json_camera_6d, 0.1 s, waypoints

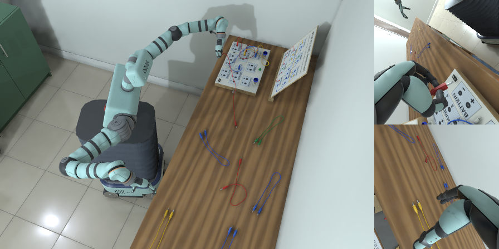R -202 310 1530, -1 69 72, 100 4 -3, 81, tips 13 -10 103, 18 89 104, 3 90 105. L 214 -433 2092, 28 62 73, 31 -78 55, 1, tips 16 -28 90, 16 -46 92, 5 -38 52. Base. Camera 1621, -1 -57 -82
{"right": {"position": [-0.202, 0.310, 1.530], "rotation": [0.049, -0.724, 0.688, 0.999, 0.042, -0.027], "gripper": 0.081, "thumb": [0.013, -0.010, 0.103], "index": [0.018, 0.089, 0.104], "middle": [0.003, 0.090, 0.105]}, "left": {"position": [0.214, -0.433, 2.092], "rotation": [-0.909, -0.067, 0.411, 0.305, -0.778, 0.549], "gripper": 0.001, "thumb": [0.016, -0.028, 0.090], "index": [0.016, -0.046, 0.092], "middle": [0.005, -0.038, 0.052]}, "base": [0.000, 0.000, 0.000]}

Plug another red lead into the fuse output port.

{"right": {"position": [-0.201, 0.311, 1.530], "rotation": [0.050, -0.724, 0.688, 0.999, 0.043, -0.027], "gripper": 0.081, "thumb": [0.013, -0.010, 0.103], "index": [0.018, 0.089, 0.104], "middle": [0.003, 0.090, 0.105]}, "left": {"position": [0.233, -0.452, 2.107], "rotation": [-0.906, 0.060, 0.419, 0.206, -0.802, 0.561], "gripper": 0.000, "thumb": [0.018, -0.046, 0.079], "index": [0.019, -0.030, 0.080], "middle": [0.005, -0.037, 0.052]}, "base": [0.000, 0.000, 0.001]}
